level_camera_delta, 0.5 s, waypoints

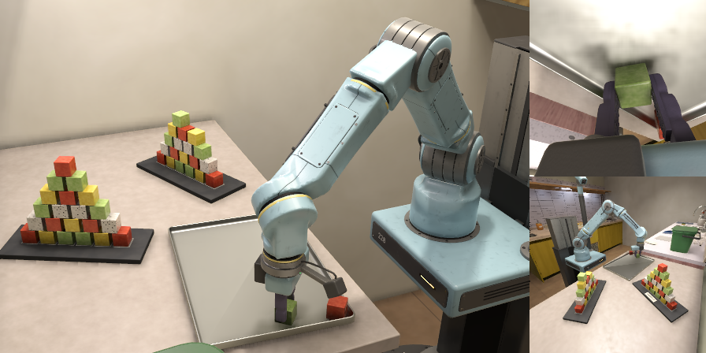R 27 633 772, 0 100 -1, 34 1 94, 30. Base. Camera 1543, 0 45 89, 100 0 0

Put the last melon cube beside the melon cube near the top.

R495472514500502500499
